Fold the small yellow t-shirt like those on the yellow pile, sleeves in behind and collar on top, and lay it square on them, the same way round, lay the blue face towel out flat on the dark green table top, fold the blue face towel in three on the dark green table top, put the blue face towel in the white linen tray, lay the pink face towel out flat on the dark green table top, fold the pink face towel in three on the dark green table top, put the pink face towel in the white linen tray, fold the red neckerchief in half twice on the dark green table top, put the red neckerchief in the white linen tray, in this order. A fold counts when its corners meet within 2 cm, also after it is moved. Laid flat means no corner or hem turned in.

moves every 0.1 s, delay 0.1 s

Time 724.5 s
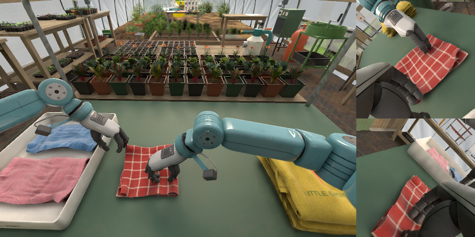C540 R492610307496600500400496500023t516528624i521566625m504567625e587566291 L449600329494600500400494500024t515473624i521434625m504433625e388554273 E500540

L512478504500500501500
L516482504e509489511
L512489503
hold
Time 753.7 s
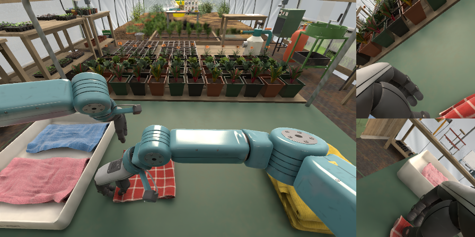C540 R459609297487599500401487499011t516534624i521561626m504561625e561565295 L457594336504599487526486404023t515472624i521434625m504434626e397538283 E500540

L495508499504500501500t500518500i500483500m500483500
Rt501494501 L495509499504500501500t500515500i500486500m500486500
L495509499504500501500
L495510498504500501500
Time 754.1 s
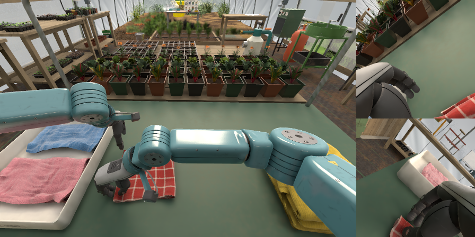C540 R459609297487599500401487499012t516534624i521561626m504561625e561565295 L455598336502600492526492404062t515492624i521414625m504415626e395540282 E500540

L496510497504500501500e496502497
L496509498504500502500
L497509498505500502500
L498510498504500501500
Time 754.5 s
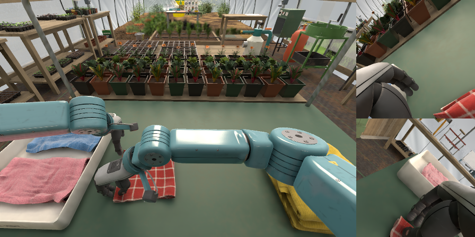C540 R459609297487599500401487499012t515533624i521561626m504561625e561565295 L453601335500600498526498403070t515496624i521411625m504411626e394541280 E500540

L499509499
L500507500501500500500
Rt501495502 L500505500501500500500
L500503500501500500500
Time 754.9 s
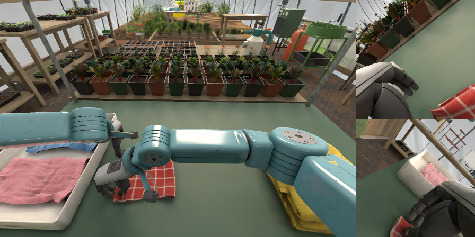C540 R459609297487599500401487499012t516533624i521561626m504561625e561565295 L452605335499600502526502403070t515496624i521411625m504411626e393544280 E500540

L500501500
hold
hold
Rt500494501 L500502500
L500507500
